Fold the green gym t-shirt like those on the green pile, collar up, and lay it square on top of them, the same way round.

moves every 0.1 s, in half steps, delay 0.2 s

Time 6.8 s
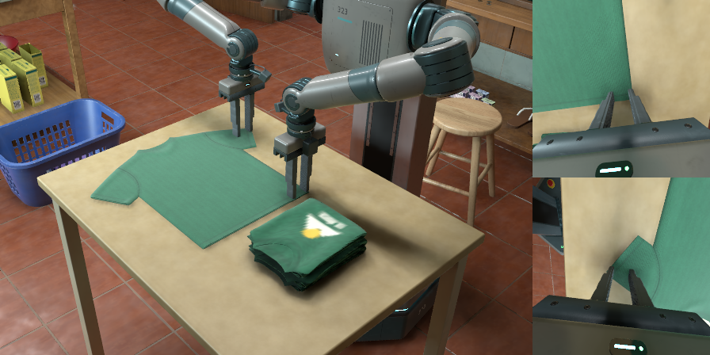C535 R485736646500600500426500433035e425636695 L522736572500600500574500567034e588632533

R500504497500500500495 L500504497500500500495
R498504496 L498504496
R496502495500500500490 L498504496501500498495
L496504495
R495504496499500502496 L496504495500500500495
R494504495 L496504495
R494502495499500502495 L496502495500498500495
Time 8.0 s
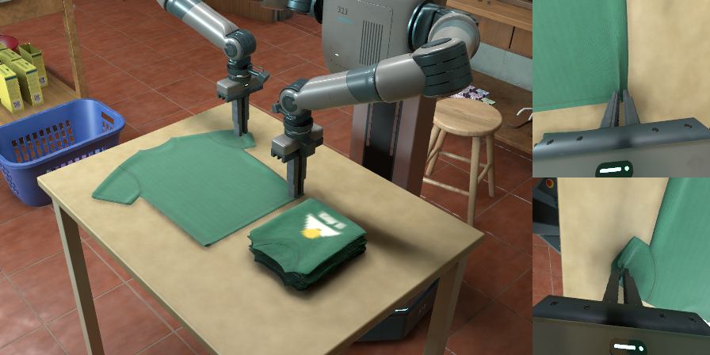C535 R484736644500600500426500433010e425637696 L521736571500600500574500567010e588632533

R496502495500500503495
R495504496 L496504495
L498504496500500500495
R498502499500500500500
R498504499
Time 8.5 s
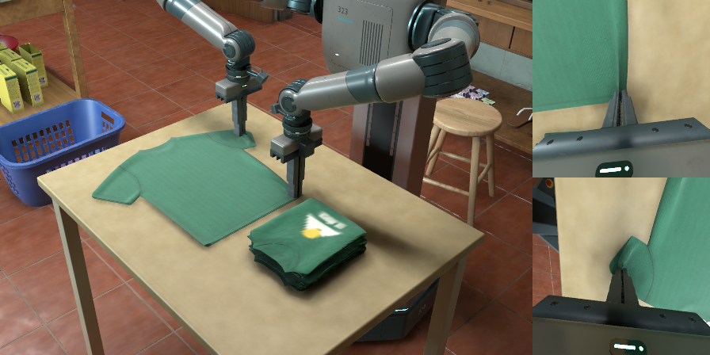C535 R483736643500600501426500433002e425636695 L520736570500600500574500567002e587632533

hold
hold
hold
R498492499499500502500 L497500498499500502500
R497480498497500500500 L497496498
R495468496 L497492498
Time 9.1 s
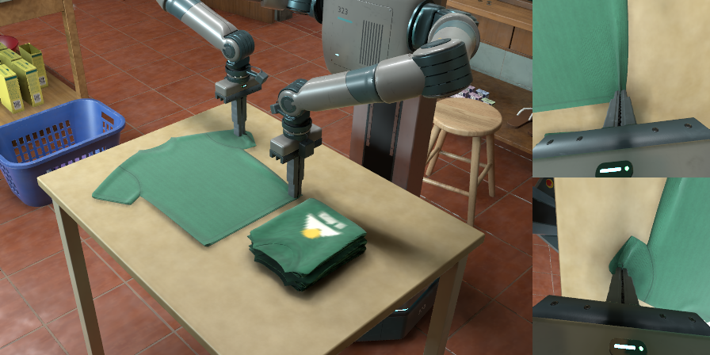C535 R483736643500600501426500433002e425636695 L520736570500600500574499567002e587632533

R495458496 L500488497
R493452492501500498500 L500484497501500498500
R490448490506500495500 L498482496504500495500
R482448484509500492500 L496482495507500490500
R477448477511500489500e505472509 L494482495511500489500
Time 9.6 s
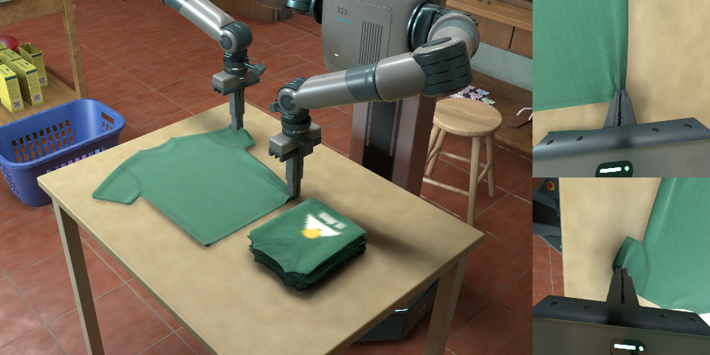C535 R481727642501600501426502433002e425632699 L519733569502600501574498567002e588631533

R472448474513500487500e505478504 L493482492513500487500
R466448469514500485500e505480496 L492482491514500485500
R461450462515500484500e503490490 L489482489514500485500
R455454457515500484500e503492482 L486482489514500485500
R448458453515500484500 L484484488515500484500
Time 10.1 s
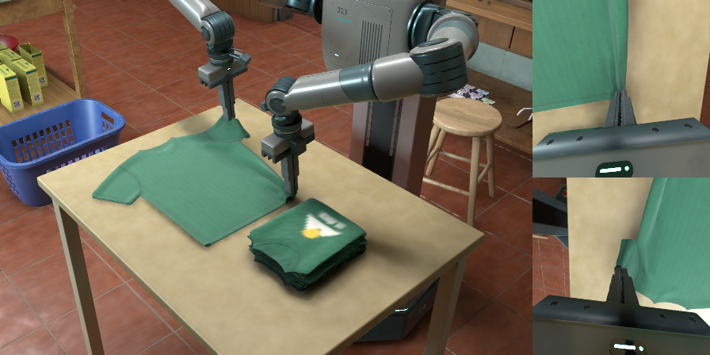C535 R475717636510599510426514434002e426627700 L518730568510599509573486566002e585632534

R443462449515500484500 L485486486515500484500
R441468445515500484500 L485488483516500482500
R438478442515500484500 L483488482513500483500
R438488442515500484500 L483492482513500483500
R437498441515500484500e512522426 L482496484513500483500
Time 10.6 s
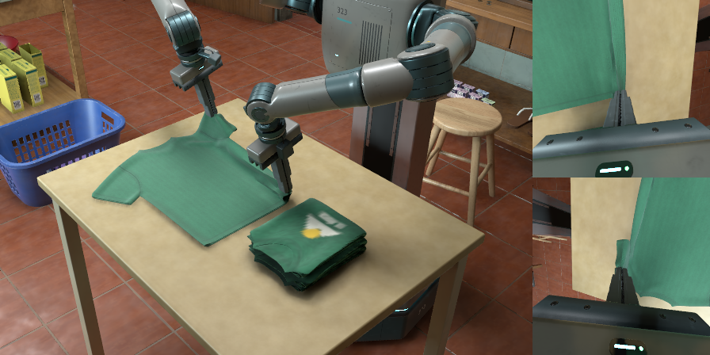C535 R462710624524595521430532437002e427628692 L513727564523595521570469564002e579636536

R437508444514500485500 L482500484515500484500
R439516445514500485500 L484504485515500484500
R443524449514500485500 L485506486515500484500
R448530453514500485500 L487506487515500484500
R453534456514500485500 L489506489515500484500
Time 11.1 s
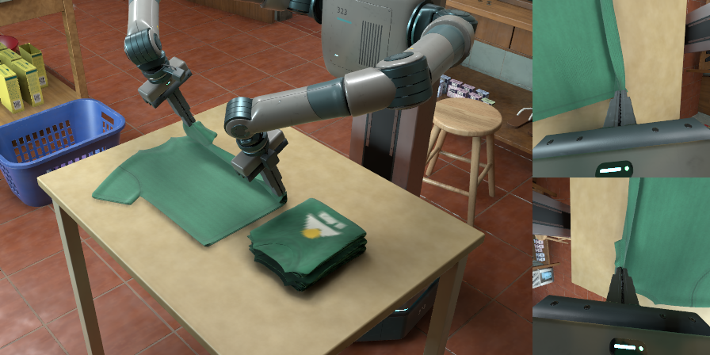C535 R450712613534589530434546440002e430634677 L510727561533589530566455560002e570642539

R458538463515500487500 L490508490515502484500
R464540468514498488500 L492508491512502484500
R471542472514498488500 L493510492511500486500
R479544479511498489500 L495508494511500486500
R484544485511500489500 L497508498510500487500
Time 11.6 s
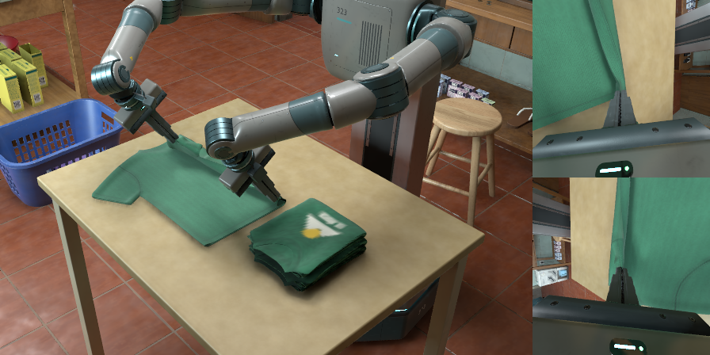C535 R440720605545580540441560446002e436646659 L507729558544581540560441554002e560650544

R489542489510500490500 L498508499510500490500
R492538494508500493500 L500508500507500490500
R497534498505500496500 L503508500
R500530500 L502506501
hold
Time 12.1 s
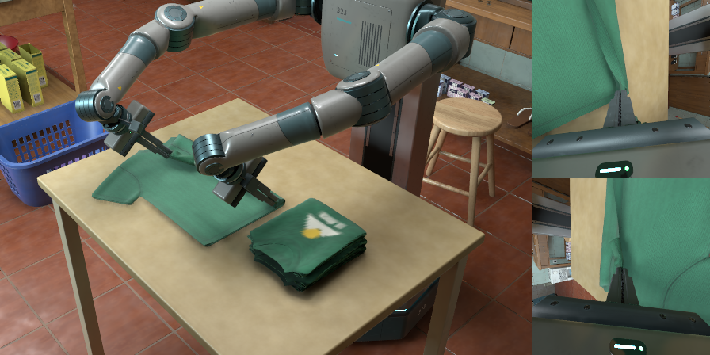C535 R437728602549575544444566450002e443658647 L506731558549575545556434550002e553657549

R503508502
L504500501
hold
hold
hold
hold
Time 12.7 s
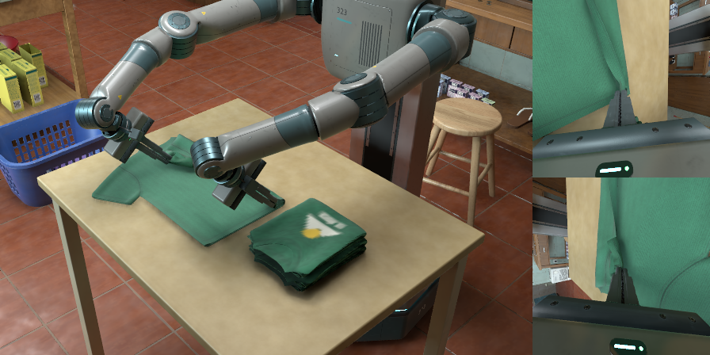C535 R437731602549575544444566450002e445661645 L506732558549575544555434551002e553658549

hold
R506498505
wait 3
R510482510 L503496502
R516470515501500498500 L505494504
R523456520 L506492505503500500500
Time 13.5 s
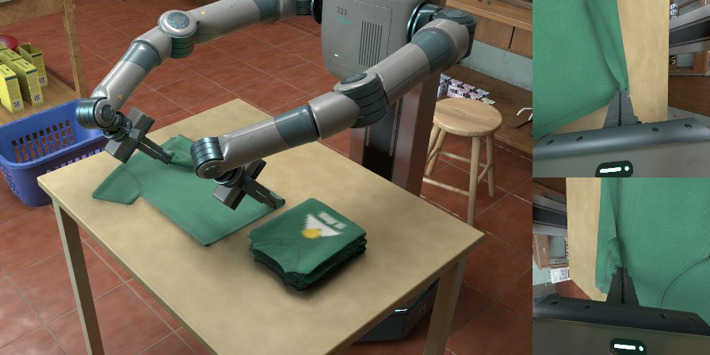C535 R437731602549575544444566450002e444660646 L506732558549575544555434551002e553658549

R527452524 L508490506
R529452525 L508492506
R529454525501500498500e482464529 L508492506501500498500
R529462525 L508494506
R526468522502500497500 L508494506501500498500
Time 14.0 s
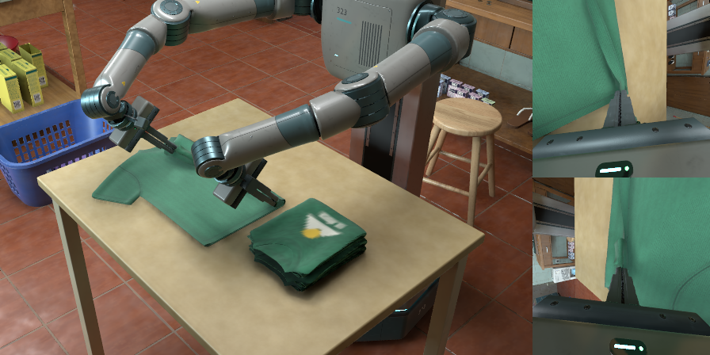C535 R442723606549575545445567450002e438652655 L507731558549574545555433550002e554657549

R523480520
R518490516 L505496504501502498500
R514502511502500497500 L505498504
R508512506 L505500504501500498500
R502524501 L504502501501500498500
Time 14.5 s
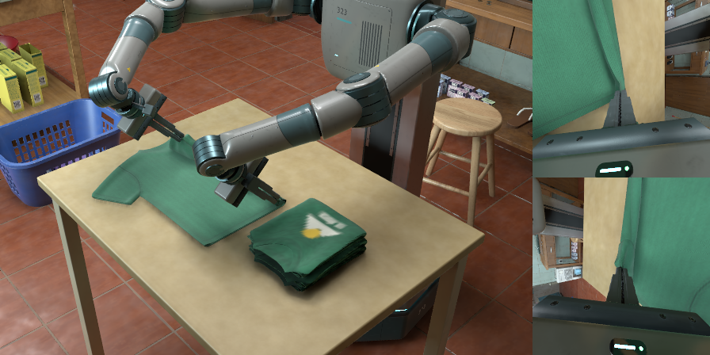C535 R446718610550573546446568451002e435648660 L508730559550573545555432549002e554657549

R498532496501500498500 L503504500
R493538492 L501504498501500498500
R489540489 L500504500501500498500
R487542487 L502504501
R485538486 L502504501501500498500
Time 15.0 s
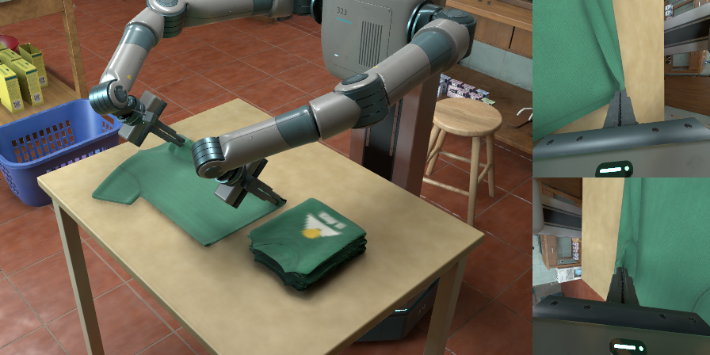C535 R445725609552572546447569452002e437654657 L508731559551573546554431548002e553658549

R492526491 L503502500
R496512495
hold
hold
R503498502
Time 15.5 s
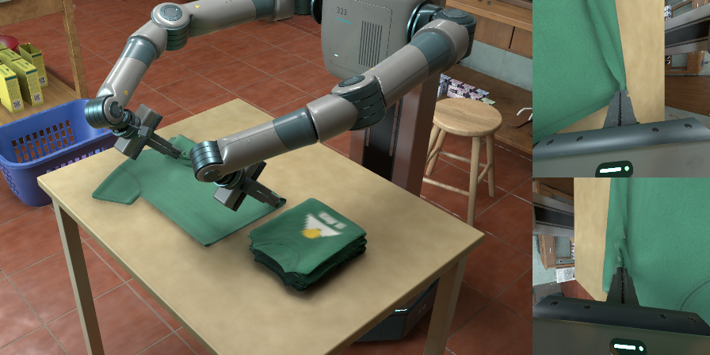C535 R443730607551572546446569452002e439658653 L507732559552572547553431548002e552659550

hold
R503498502501500498500
hold
R505492504500500500500
R506484505
R511472509496500505500
R516464512495500506500
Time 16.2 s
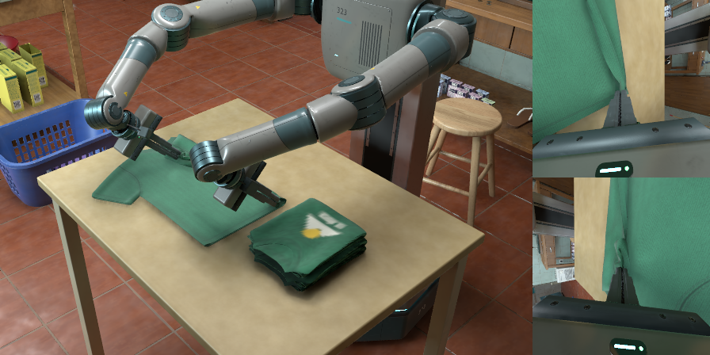C535 R443730607552572546447570452002e439658653 L507732559552572547553431548002e552659550

R519454517493500510500
R525448520489500511500
R529444525486500515500e472432562
R535446530485500516500
R540450536483502519500
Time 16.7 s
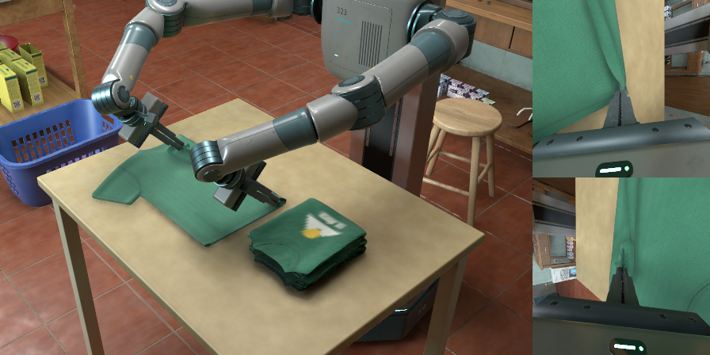C535 R446723610547577543443563448002e433647664 L507732559552572547553430548002e552659550

R545456540480502520500
R548464542477500523500
R550470543477500523500
R551476542479500524500
R548482542480500523500
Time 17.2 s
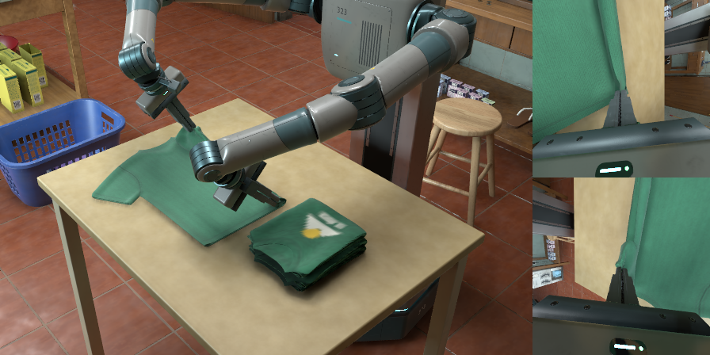C535 R455713618533590530434544440002e428634682 L507732559552572547553430548002e552659550

R545488540481500521500
R540492536482500517500
R534496528485500513500e499480537
R527500521490500510500
R516502512
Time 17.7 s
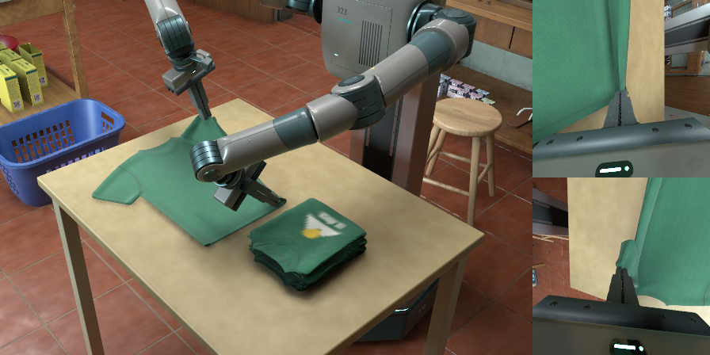C535 R464711626519597517428525435002e427627694 L507732559552572547553430548002e552659550

R506504505
R495506494504500495500
R485510486507500490500
R479512479513500487500
R472514474515500484500
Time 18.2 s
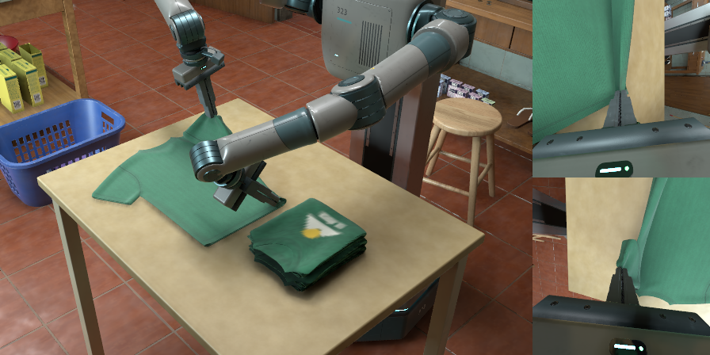C535 R464712627519597516428525435002e427627695 L507732559552572547553431548002e552659550

R467516467518500483500
R462520464519500482500
R459524461520500480500
R459526461520500477500
R459530461520500477500
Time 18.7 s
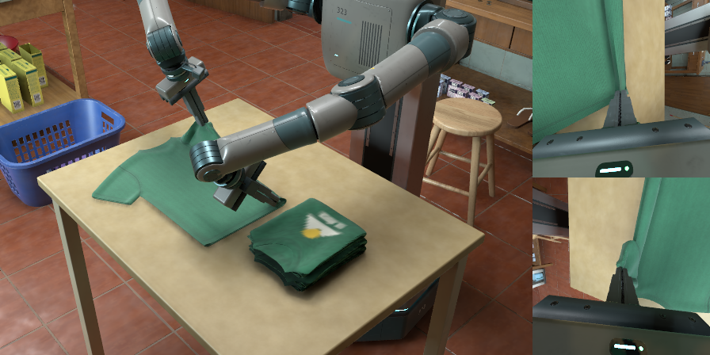C535 R458716621530591527432540439002e427634683 L507732559552572546554431548002e552659550

R461532462519500479500
R462536464519500482500
R464536468518500483500
R469536471515500484500
R472534474514498485500
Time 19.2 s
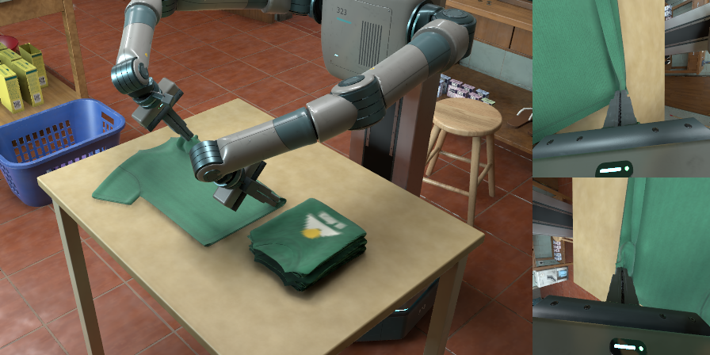C535 R448723612545580540441561447002e432647667 L507732559552572546554431548002e552659550

R479530479511498489500
R483526482510498490500
R489518489508500493500
R493512492
R497506498
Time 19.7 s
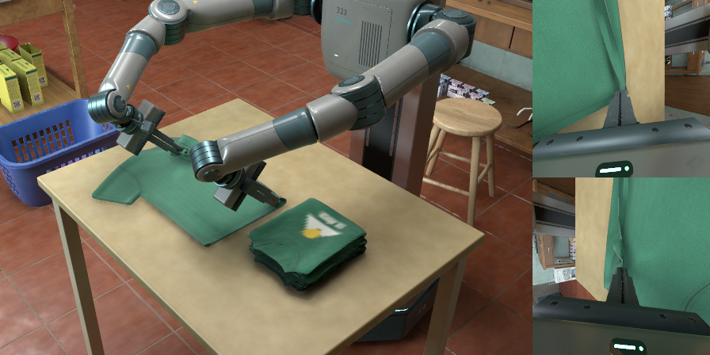C535 R443730607552571547447570452002e439658652 L507732559552572547554431548002e552659550

hold
hold
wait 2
R503498502501500498500
R502496501501500498510 L503496502500500500510
L502490501
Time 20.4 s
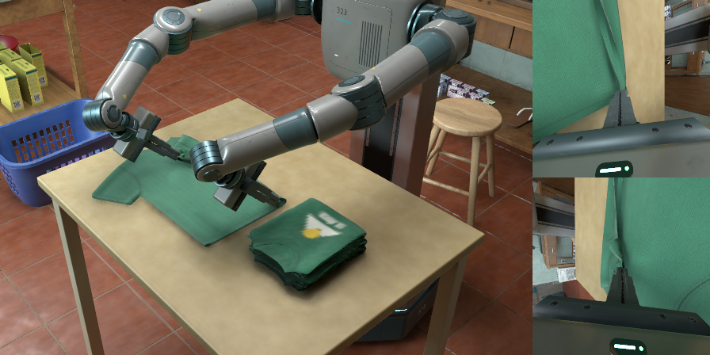C535 R442731607553571547448571453002e441660650 L507732559552572547553431548002e552659550

R500494500500500500510 L500488500500500500517
R500494500 L500488497
R500494497 L498492496
R496496495 L496496495
R495498494 L495498494
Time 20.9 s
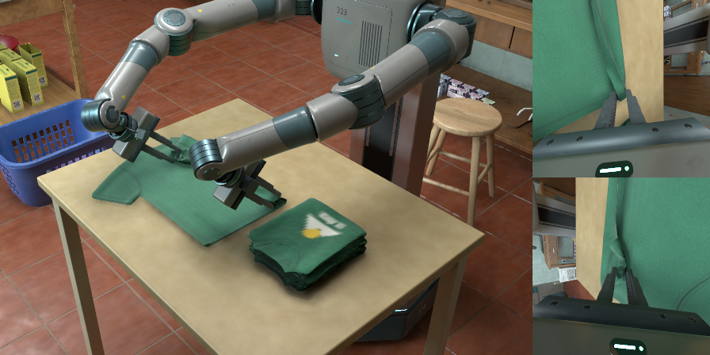C535 R442730606553570547448571453023e442660649 L507730558552572547553430548022e551659550

R494500495499500502500 L496500495
R494500495496500505500 L495498494
R492500494495500506500 L492498494
R489498489493500510500 L487498490498500503500
R482498484490500513500 L484498485496500505500
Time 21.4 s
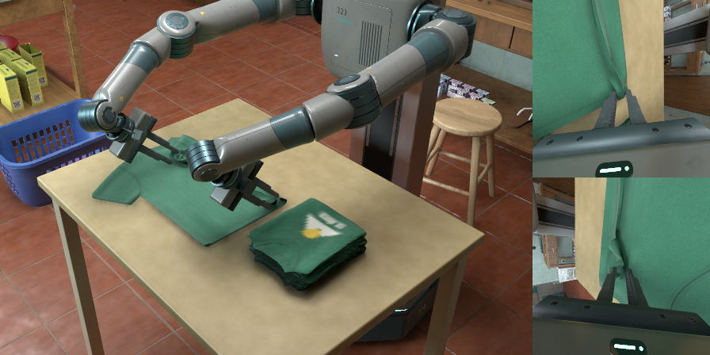C535 R440730605552571547447570452023e443661647 L505730557552572547553430548022e549660553

R479494479488500516500 L479496479494500508500
R474492475485500516500 L474494475490500510500
R471488472483500519500 L469488471487502513500
R466484469481500521500 L466484466484502518500
R464478468480500523500e499460504 L461480465480500523500
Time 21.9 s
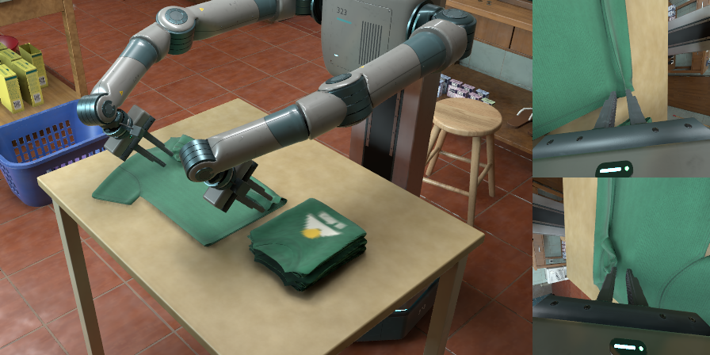C535 R435730600545579541441561447023e443657648 L500730553548576544556435551022e544660557

R461474465479500524500 L459476461478500526500
R461472465478500526500 L459472461476500527500
R462470464476500524500 L458470460475500529500
R463470466476500524512 L459470461472500529512e526444480
R464470468477500523500 L460470464475500529500e525446484
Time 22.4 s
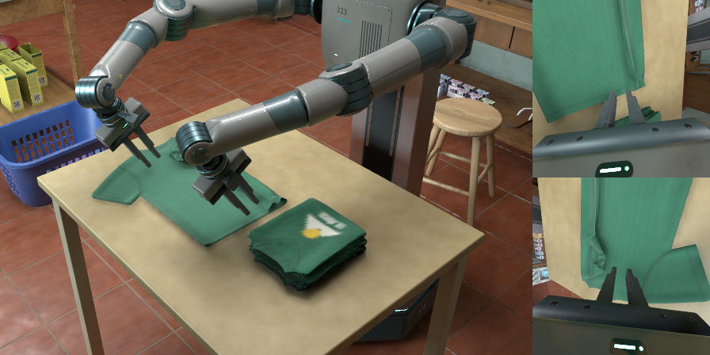C535 R426725592530591527432540439023e440647651 L491725544534589530566454559022e547651555

R469472471481500521500 L464472468476500527500
R472474474484500518500 L469474471480500525500
R479480479486500515500 L477480477483500519500
R487484485490500510500 L483484482489500514500
R492490491494500508500 L489490491493498510500
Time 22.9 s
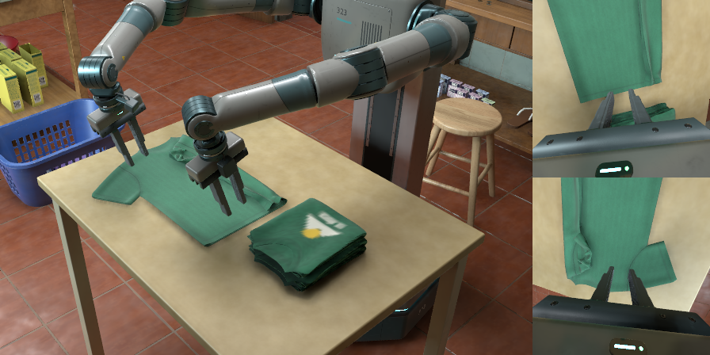C535 R420721587517597516428523435035e438641656 L483720537518597516573476564034e553640550

hold
hold
hold
L504498501
R503496502
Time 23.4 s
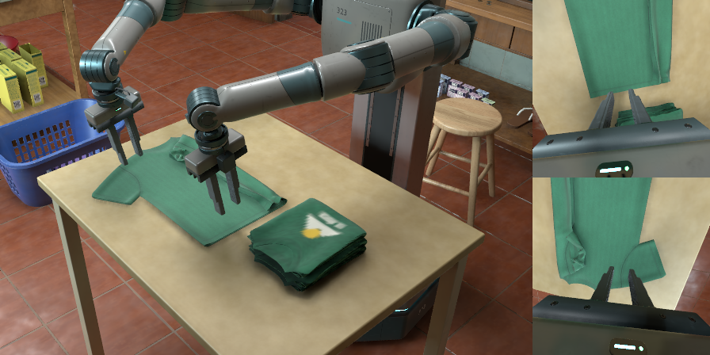C535 R418719585513598512427518434035e438639657 L481719535513598512573482566034e554638550

hold
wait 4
R511496509499500502500
R522494517498500503500
R540492533496500505500
R555490547494500505500
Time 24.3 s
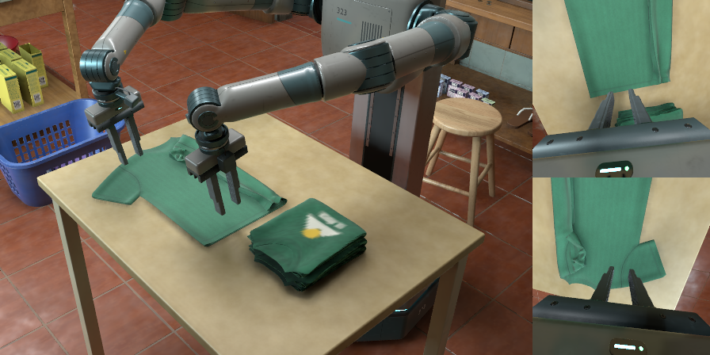C535 R419719586513598512427517434035e437638659 L481719535513598512573482566034e555638550

R572490561492500507500
R582494568492500507500e473460585
R586498571492500507500e477464579
R585504570492500507500e482470572
R578512565492500507500e486482557
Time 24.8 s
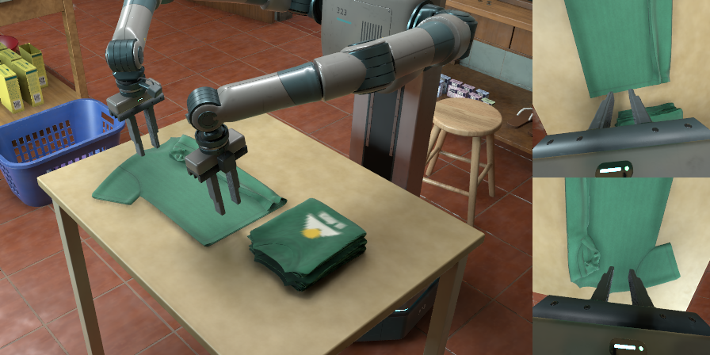C535 R433718597507600507426510433035e431630676 L481719535513598512573482566034e555638550

R570520556494500505500
R559526548495500506500
R549530538496500505500
R536530528496500505500
R530528520
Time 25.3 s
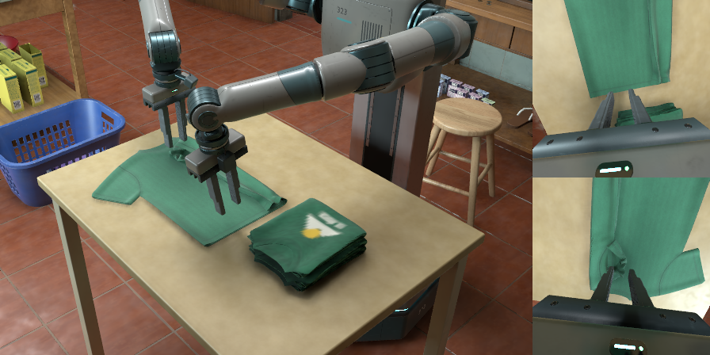C535 R446722609502600502426502433035e429627686 L481719535513598512573482566034e554638550

R520522513
R514516508499500502500
R508514506
R505516504
R503520502
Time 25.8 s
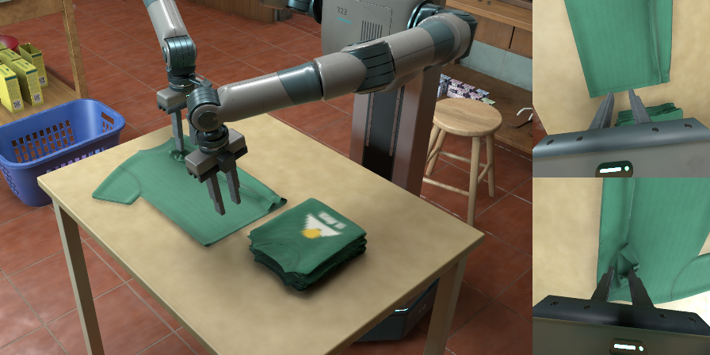C535 R450727611500600500426500433035e428628687 L481719535513598512573482566034e554638550

R504524501
R504524501
R504520501
R497512498
R492504494
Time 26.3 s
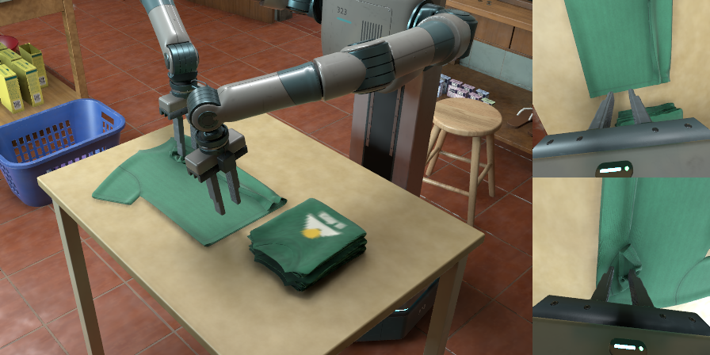C535 R450732612500600500426500433035e427631687 L481719535513598512573482566034e554638550

R487500487e503502487
R482498484e504502485
R479500481e503504487
R476500479e502508484
R474500478
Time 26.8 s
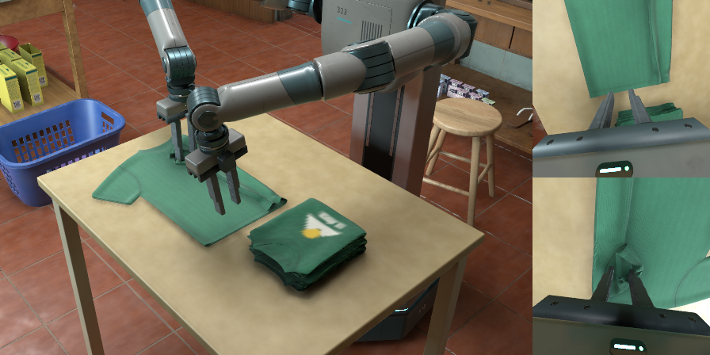C535 R448733610500600500426500433035e428632685 L481719535513598512573482566034e555638550

R473498476
R471498475
R470498474
R470498474
R470498474
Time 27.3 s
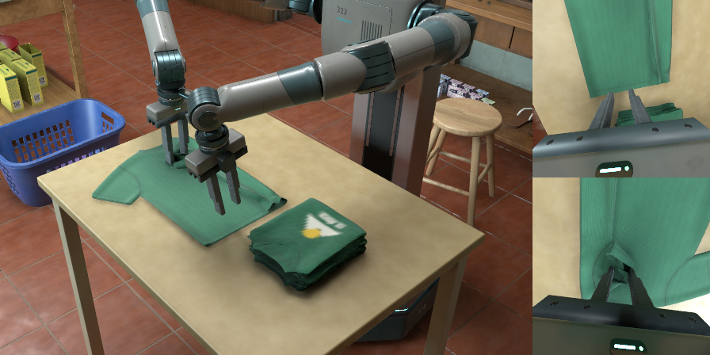C535 R441733604500600501426501433035e428633682 L481719535513598512573482566034e554638550

R470498474
R470498474
R470498474
R471498475
R473498476
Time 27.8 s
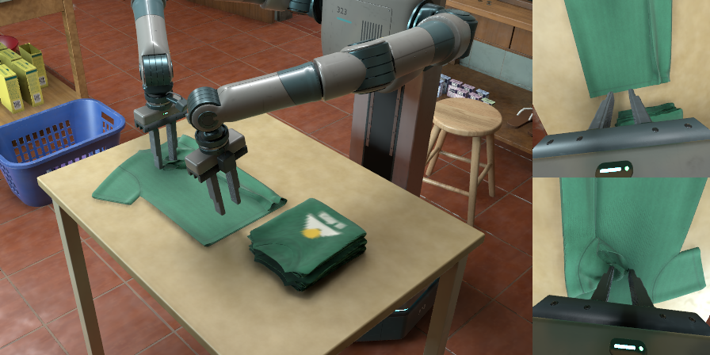C535 R434734599500600500426501433035e429635678 L481719535513598512573482566034e555638550

R474498478
R476498479
R479498481
R482498484
R484496485
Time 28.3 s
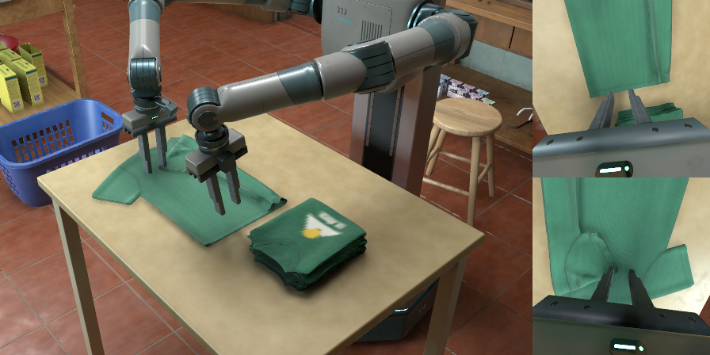C535 R428734594500600500426501433035e430638675 L481719535513598512573482566034e555638550

R484492485
R481484483
R476474476e513496470
R467464467
R459458461
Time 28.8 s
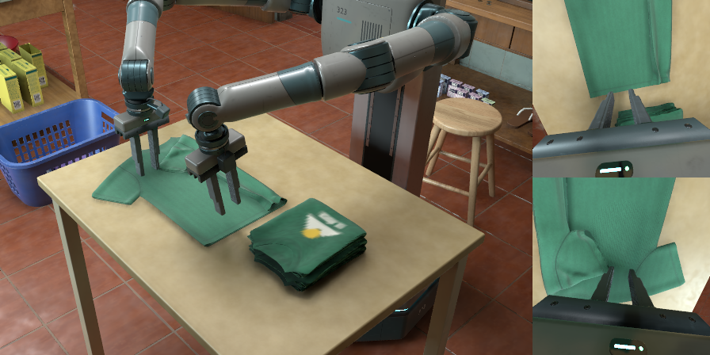C535 R424732591500600501426501433035e431638672 L481719535513598512573482566034e555638550

R459458461
R464464468
R474472475
R485482486
hold
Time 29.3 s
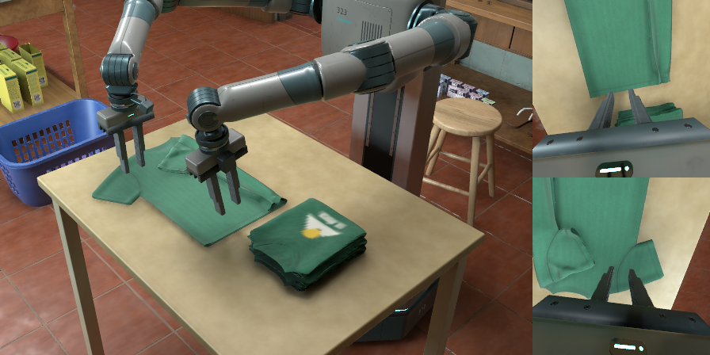C535 R416725583500600500426501433035e434637664 L481719535513598512573482566034e555638550

hold
hold
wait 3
R500498500
hold
hold
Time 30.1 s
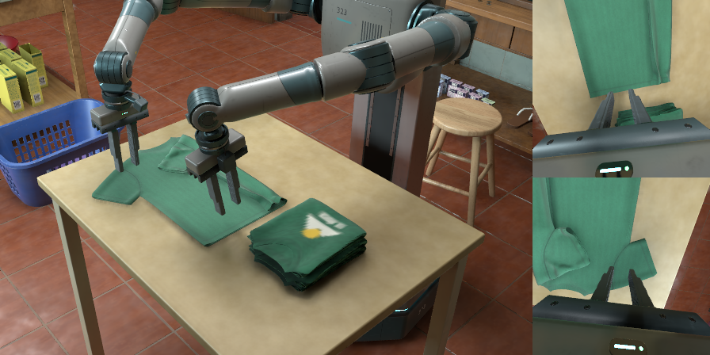C535 R415724582500600500426500433035e435637664 L481719535513598512573482566034e555638550

hold
R504498501
R508498499 L510498500 B501500498
R516498495500498500500 L520498500500498500500 B504500495
R523498490500496500500 L531498499 B507501492
R533498483500494500500 L542500497500494500500 B509501489
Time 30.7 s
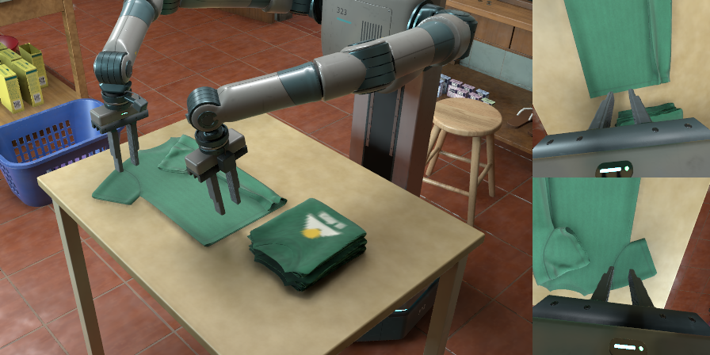C535 R415724583500600500426500433035e434637664 L481719536513598512573483566034e554638549

R543500480500492500500 L555500497500494500500 B511501485
R553496477500492500500 L564496499500492500500 B514500483
R557496478500492500500 L571494499500492500500 B515501481
R560498475500490500500 L575498497500490500500 B516501480
R561500476500490500500 L578500497501490498500 B516501479
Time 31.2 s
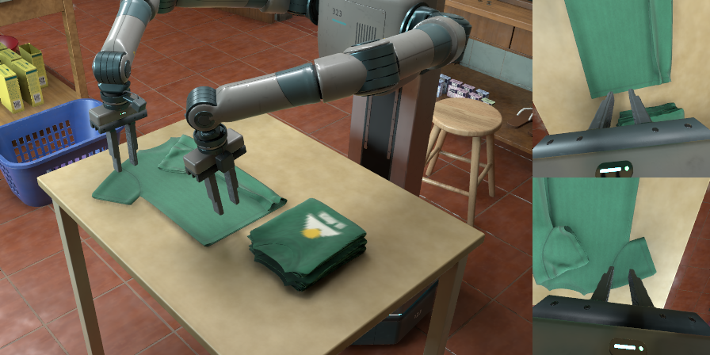C535 R414724582500600500426500433035e431637664 L480719535513599511574483565034e555634538

R561496474498490499500 L578496497501490498500 B516501480
R557498476498490499500 L572498498501490498500 B515501481
R553498477500492500500 L568498497500490500500 B513501483
R549498479500492500500e514496473 L560498498500492500500 B512500485
R542498485500494500500 L551498499500494500500 B510500488
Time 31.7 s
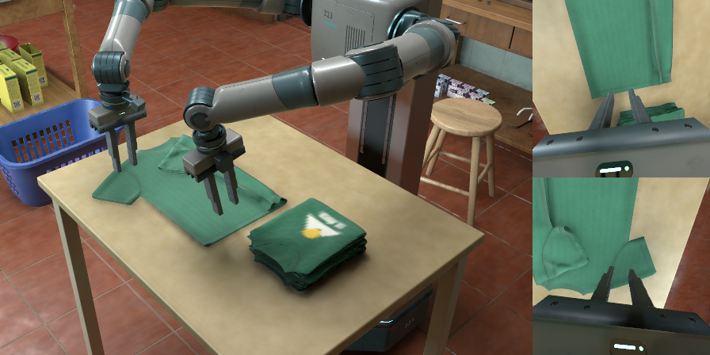C535 R414724582500600500425500433035e427636665 L480719535513599511573483566034e554630526

R531496489 L540496501 B507500491
R519498495500498500500 L526498500501496498500 B504501495
hold
L506496502
R503498500 L503498502500500500500
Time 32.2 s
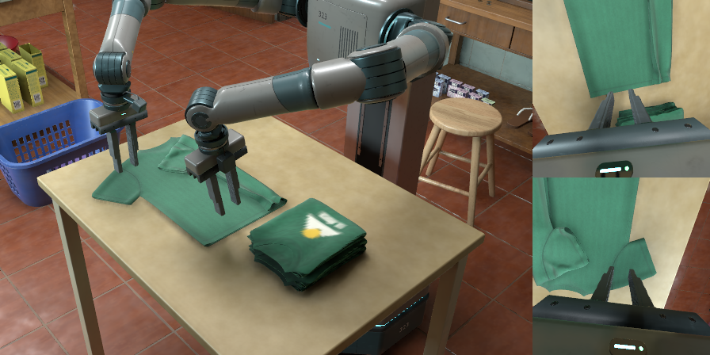C535 R415724582500600500426500433035e426634664 L482719535513598512573482566034e555629521

L500498503
hold
hold
hold
R494498495500500500494 L495500496499500502494
R484498488 L487502490
